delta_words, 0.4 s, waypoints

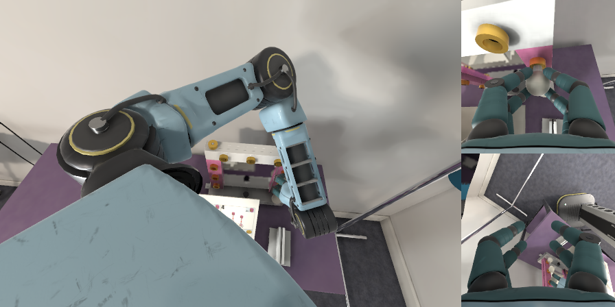R 483 421 -25, 0 100 0, -84 0 -54, 39, tips 18 -27 131, 19 28 131, -19 27 131, -19 -27 131. L 177 582 277, 0 69 72, 98 15 -14, 14, tips 19 15 131, 19 -15 130, -19 -17 131, -19 17 131. Base. Head 52 56. Camera 1541, 0 83 56, 100 0 0

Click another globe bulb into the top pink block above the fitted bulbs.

R right 0 tipaway 0 close 1t500500500i500500500m500500500r500500500 L right 1 up 2 away 6 tipnear 4 ccw 1 tipleft 1 close 14t500478488i500533480m500535479r500465479 E499500
